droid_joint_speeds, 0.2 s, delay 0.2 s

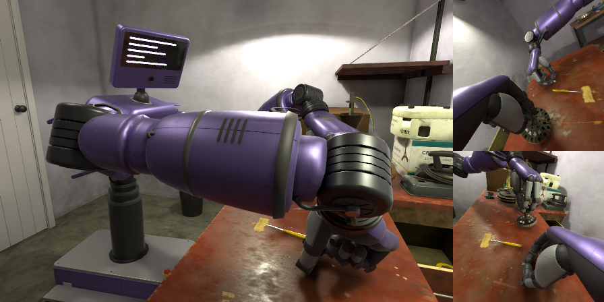R joints -53 128 59 49 152 -83 -54, 877 -609 5, -29 24 -93, 63 77 0, 0, tips 29 70 196, 34 94 198, 9 76 119, -17 71 107, -37 71 96. L joints 105 -19 -48 39 68 -65 -18, 940 -349 98, 7 -22 -97, -39 89 -23, 0, tips 26 -68 217, 41 -89 219, 11 -98 219, -17 -71 106, -37 -71 95. Torso joints 132. Camera 796 -1157 377, -20 95 -22, 98 20 -1

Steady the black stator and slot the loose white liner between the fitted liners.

[0.10, -0.06, -0.01, 0.15, -0.06, 0.07, 0.04, 1.00, -0.006, 0.002, 0.001, 0.000, 0.000, 0.000, 0.004, 0.005, -0.003, 0.000, 0.000, 0.000, 0.000, 0.000, 0.000, 0.00, 0.00, 0.00, 0.01, 0.00, 0.00, 0.01, 1.00, 0.000, 0.000, 0.000, 0.000, 0.000, 0.000, -0.004, 0.005, -0.002, 0.003, -0.002, -0.015, -0.004, -0.006, -0.017, 0.000]
